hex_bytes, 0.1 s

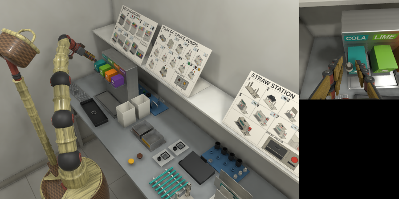R -447 1034 1681, 51 77 39, 61 0 -79, 32. Base. Camera 1398, -1 65 76, 100 2 0

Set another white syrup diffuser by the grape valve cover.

868868798800800800C22800800800
